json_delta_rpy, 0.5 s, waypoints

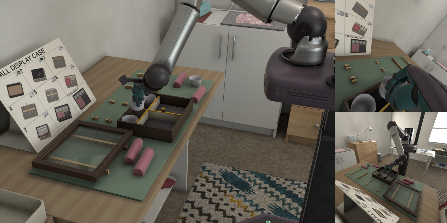R 603 54 908, 24 -13 -96, 53 -82 24, 1, tips 15 39 124, 24 56 125, 6 53 125, -10 43 56, -22 42 51. Base. Camera 55 1248 1599, 30 -82 -49, -94 -34 0

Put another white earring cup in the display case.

{"arm": {"position": {"x": 1.0, "y": 1.5, "z": -17.3}, "rotation": {"roll": 0.6, "pitch": -0.6, "yaw": 1.6}, "grip": 0.00, "thumb": {"thumb_x": 0.9, "thumb_y": 8.5, "thumb_z": -2.8}, "index": {"index_x": -0.7, "index_y": -2.8, "index_z": -0.8}, "middle": {"middle_x": -0.4, "middle_y": -4.2, "middle_z": -2.0}, "ring": {"ring_x": -0.1, "ring_y": -0.5, "ring_z": 0.6}, "little": {"little_x": 0.3, "little_y": 0.0, "little_z": -0.1}}, "base": {"forward": 0.1, "left": 0.1, "turn_left": 0.0}}
